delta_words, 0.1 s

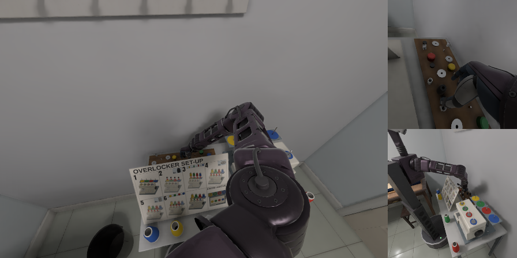R -52 685 405, -4 96 -29, -74 17 66, 31, tips 13 9 105, 13 70 105, 5 37 63, -8 34 56, -18 33 51. Base. Head -45 46. Camera 753, 0 72 69, 100 0 0

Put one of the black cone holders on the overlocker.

R left 2 down 8 near 1 close 4t500505500i500495500m500500500r500500500l500500500 B500500500 E501500
